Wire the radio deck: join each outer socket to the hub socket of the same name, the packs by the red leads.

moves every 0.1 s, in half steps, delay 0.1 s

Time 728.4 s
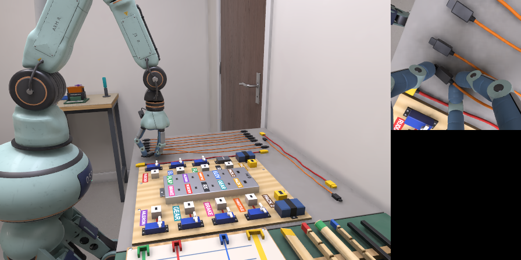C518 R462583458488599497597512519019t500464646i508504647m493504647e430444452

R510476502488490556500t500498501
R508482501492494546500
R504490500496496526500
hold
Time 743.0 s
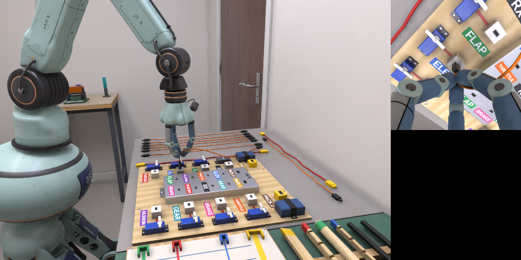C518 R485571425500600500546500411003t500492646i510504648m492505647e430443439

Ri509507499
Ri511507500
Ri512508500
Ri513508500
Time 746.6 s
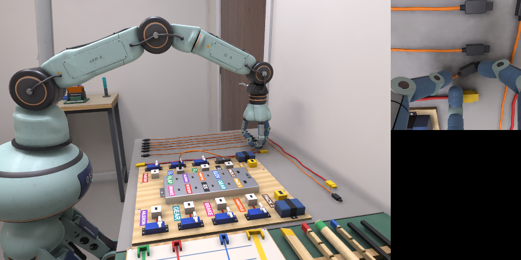C518 R551584469500600500592500461027t500486646i532519646m488506646e470492457

R500512500
hold
Rt500500501i501500501m500501501
hold
R499504497t500500502i501500502
R498496499i501500502m499501501
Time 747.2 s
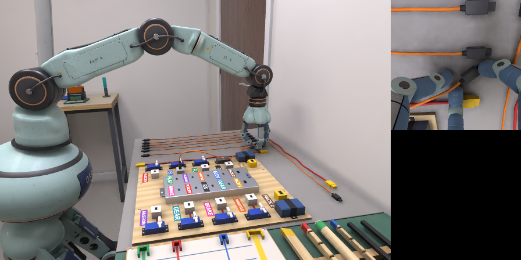C518 R551586469500600500592500461027t500487646i533519646m488507647e470493457

R500492500
R500498500t500499500i500499501
R500506500t500500499i499499499
R500508500i499500498m500499499
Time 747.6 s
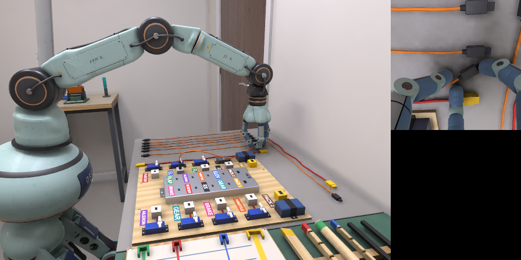C518 R550585469500600500592500461028t500486648i534519648m488507647e470492457

Ri498499496
Ri497499496
Rt500500499i498500498
Rt500499499i500501501
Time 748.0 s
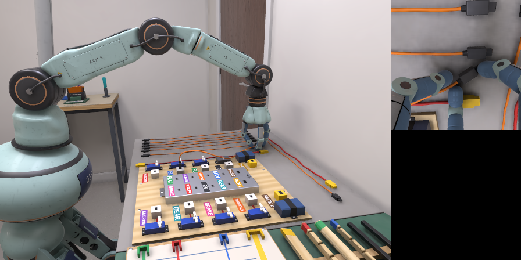C518 R550586470500600500592500461026t500487647i532518645m488506646e470492457

Ri502501502
Rt500504501i502501504m506497501
Rt500505501i501500504m510496500
Ri500500502m510496500
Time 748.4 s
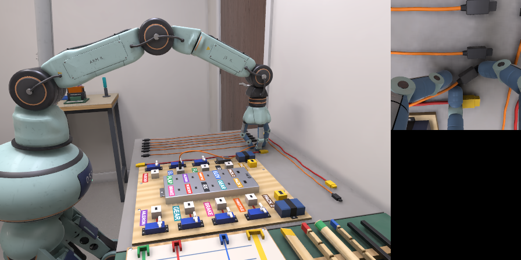C518 R550586469500600500592500461027t500487646i533519646m489506646e470493457

Rm510496498
Rt500502500i500500499m502499499
Ri500499497m499500498
Rt500502499i500499496m494503499
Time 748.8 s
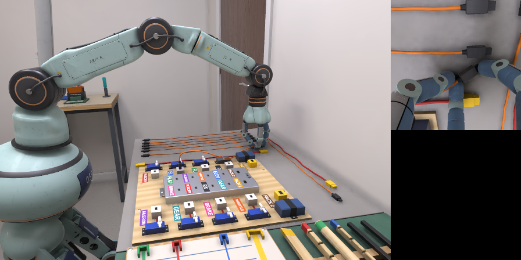C518 R551585469501600500592500461019t500490647i533519648m496503648e470492457

Rt500502499i500499496m493503499
Rt500503498i501500500m498500500
Ri500501502m501499500
hold
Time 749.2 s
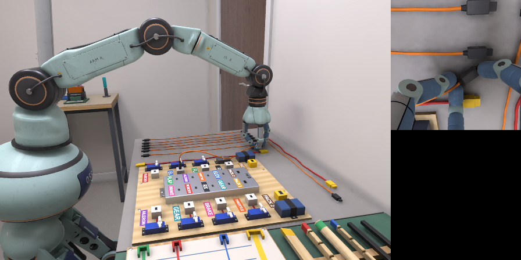C518 R550586469500600500592500461021t500492646i532518644m490506646e470493457

Rt500500501m504498500
Rt500499501i499500502m505497500
Ri499501502m507497500
Ri499501502m507497499
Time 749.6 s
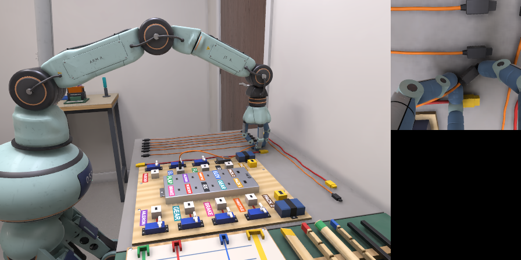C518 R550586469500600500592500461020t500493647i533519646m492504647e470492457

R497492501505502493500m506498498
R496480499511504483500i499501500m504499497
R495470496522508466500i500500499m500500498
R491468496531510454500m498500499
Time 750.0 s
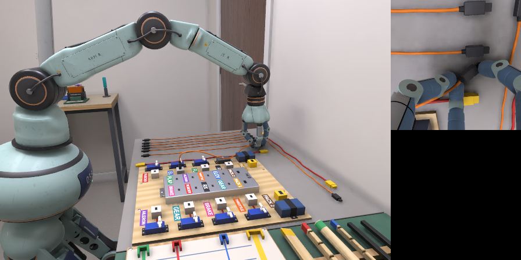C518 R550584469506600504591496459018t500491647i532520648m496504647e468486456

R488474493525510458500m497500500
R492484493516508472500
R498490495514504482500
R500492496512502486500
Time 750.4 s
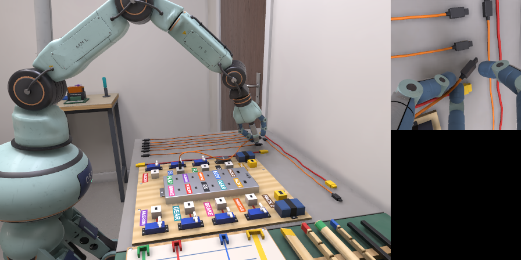C518 R549578469534592520585479451020t500491647i532519647m494505647e459469451

R499494497506502490500
hold
hold
hold
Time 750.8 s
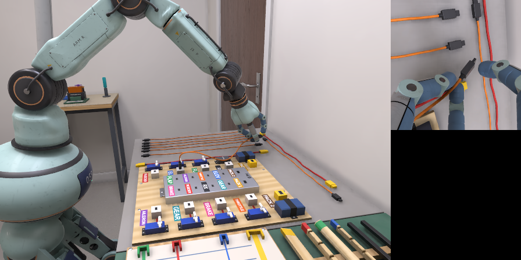C518 R549577469542587525582475449020t500492647i532519647m493505647e457467450

hold
hold
hold
Ri496497500
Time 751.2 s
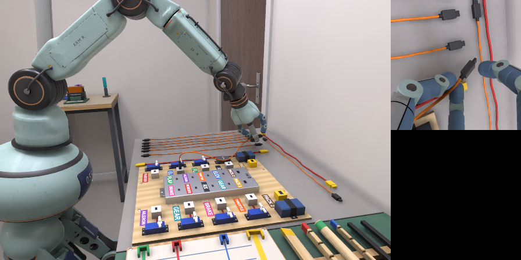C518 R550577469542587525582476449020t500492647i532519647m493505647e457467450

Ri491494503
hold
Ri491494503
Ri487492499
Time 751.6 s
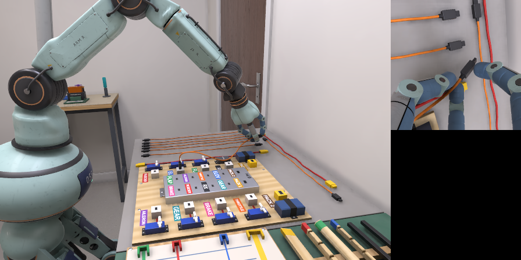C518 R550577469541587525582476449015t500492647i526515650m493505647e457467450

Ri485491497
Ri486492496
hold
Ri490494496
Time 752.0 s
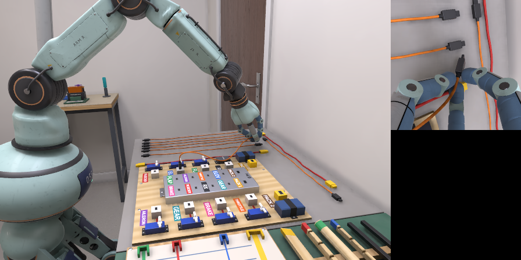C518 R550577469541587525582476449005t500492647i512507648m493505647e457467450

Ri495497499
Ri497499499
Ri496499498
Ri495498497
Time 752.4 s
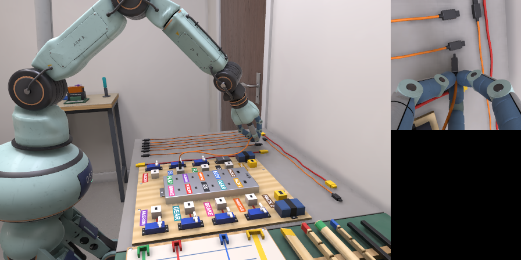C518 R550577469541588525582476449002t500491647i509504648m493505647e457467450

Ri493498495
Ri492498494
Rt500502499i491497494
R499500502492502503500
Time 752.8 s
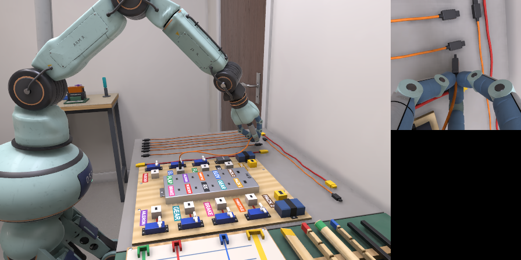C518 R550577469541588525582476449001t500492647i508505646m493505647e457467450

R500498504484502509500t500502498i492496496
R504496506480502511500t500503498i492495497
R505498504478504513500i493494498
R504500506472504515500i493494499
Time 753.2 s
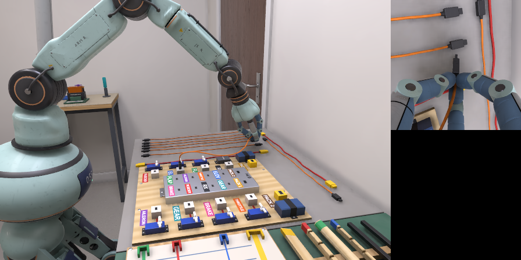C518 R549577469537592516583475450001t500491646i506504646m492504647e457468452

R504500506467504517500t500501500i501500500
R505498504465506518500i501501500
R505500504463506517500
R507502505452506524500
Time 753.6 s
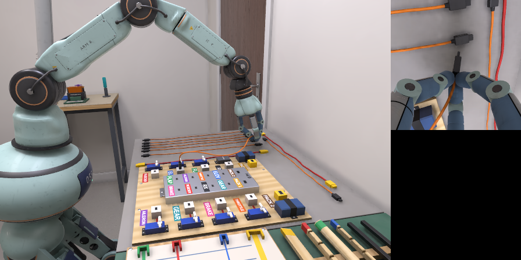C518 R550577469526596492584474453002t500490647i507505647m492504647e460473459

R510504506439508529500
R508510507445508525500
R504518506465506516500
R500514500488502508500
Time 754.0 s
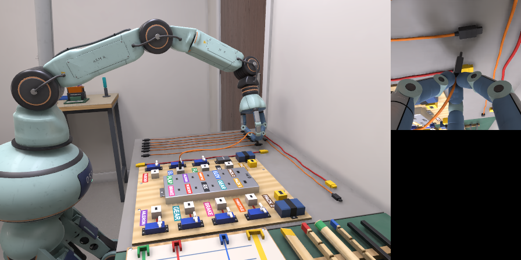C518 R551577469507589455587472459002t500490647i507505647m492505647e468495471

R499508497507500505500
R499502497516500502500
R499502497517500500500
R501502498519500501500
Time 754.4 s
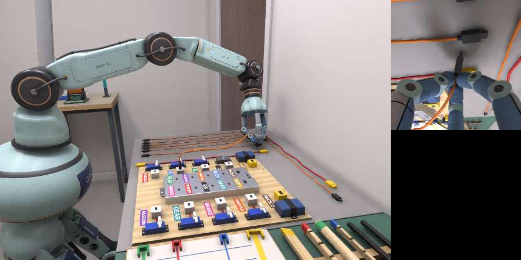C518 R551579469503589455587476458002t500490647i507505647m492505647e470500471

R501502498518500503500
R499502497518502503500
R499500497519502501500
R501502498519500501500
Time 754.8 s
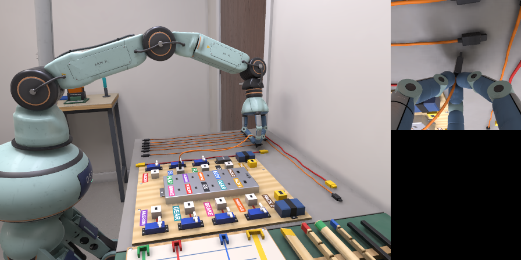C518 R551580469501595468587483454002t500490647i507505647m492505647e470497467

R501502498518500503500
R501502496518500503500
R499502497519500501500
R499502497517500500500
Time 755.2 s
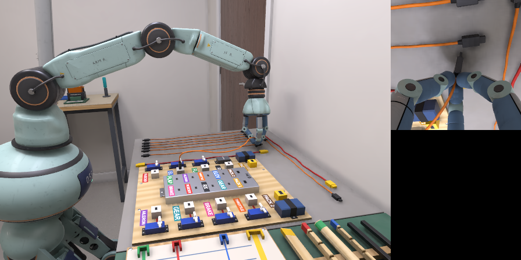C518 R551580469499598481588491453002t500490647i507505647m492505647e470494463

R499502497516500502500
R501502498512500503500
R501500498
R500494500
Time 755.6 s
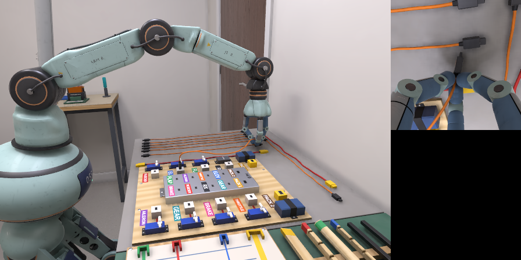C518 R551581469498600492588498452002t500490647i507505647m492505647e470493459

R500488500
R500480500
R500476500
R500482500
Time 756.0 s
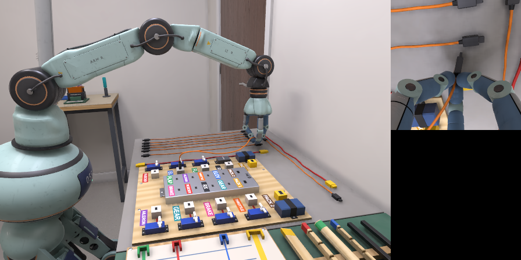C518 R551578469498600493588498452002t500490647i507505647m492505647e470492459

hold
hold
R498502499507494494500
R499500497516488487500
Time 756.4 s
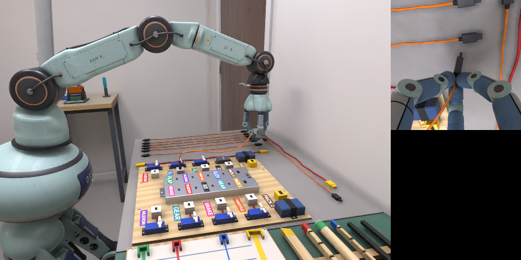C518 R551576469498600493588498452002t500490647i507505647m492505647e470491459

R497496497519486486500
R497498497516488487500
R499500497509494493500
hold
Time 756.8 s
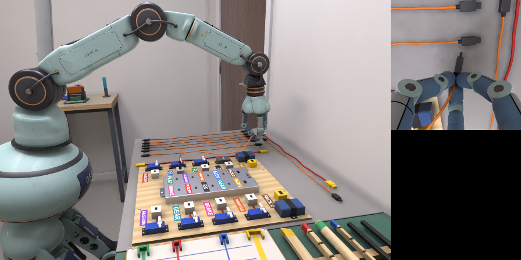C518 R551576469508600505592495460002t500490647i507505647m492505647e466482455

hold
Ri510504499
hold
Ri510505499
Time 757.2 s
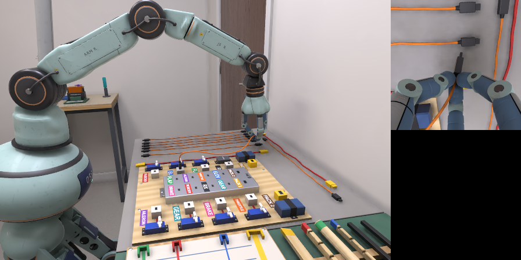C518 R551576469508599506592495461003t500490647i508506647m492505647e466481455

Ri509505500
Ri505503501
hold
hold
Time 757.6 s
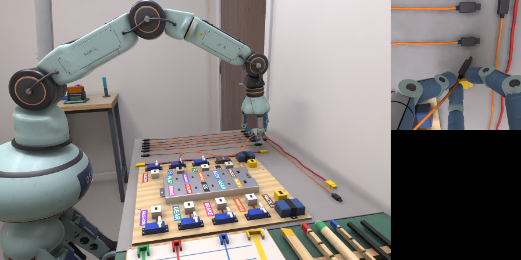C518 R551576469508599506592495461011t500491647i519511646m492505647e466481455

hold
hold
hold
Ri491494501
